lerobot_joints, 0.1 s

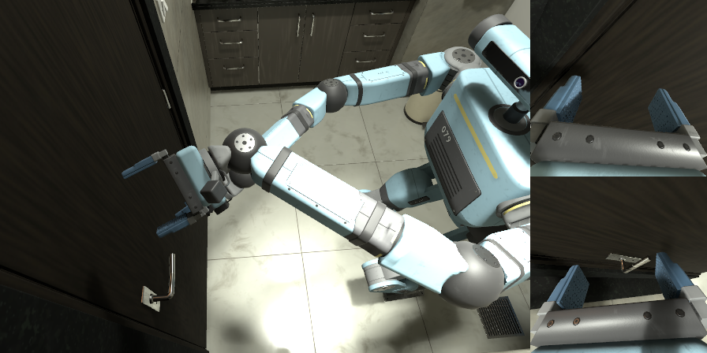R joints 88 -7 -76 43 -141 39 -85, 887 134 1168, 85 37 -37, -3 -67 -74, 94. L joints 122 17 -111 55 -139 62 -64, 887 251 1461, 90 43 -8, 38 -68 63, 94. Torso joints 278. Camera 724 497 1930, -4 -51 -86, -100 8 0
{"right_j1.pos": 87.5, "right_j2.pos": -6.7, "right_j3.pos": -75.8, "right_j4.pos": 43.4, "right_j5.pos": -141.5, "right_j6.pos": 38.9, "right_j7.pos": -84.8, "right_grip.pos": 100, "left_j1.pos": 122.0, "left_j2.pos": 16.8, "left_j3.pos": -111.2, "left_j4.pos": 55.3, "left_j5.pos": -138.8, "left_j6.pos": 61.8, "left_j7.pos": -63.7, "left_grip.pos": 100, "t1.pos": 278.4}

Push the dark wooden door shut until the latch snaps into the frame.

{"right_j1.pos": 87.4, "right_j2.pos": -6.8, "right_j3.pos": -75.9, "right_j4.pos": 43.3, "right_j5.pos": -141.5, "right_j6.pos": 38.8, "right_j7.pos": -84.8, "right_grip.pos": 100, "left_j1.pos": 123.3, "left_j2.pos": 17.1, "left_j3.pos": -112.3, "left_j4.pos": 57.4, "left_j5.pos": -137.7, "left_j6.pos": 63.2, "left_j7.pos": -62.8, "left_grip.pos": 100, "t1.pos": 279.5}
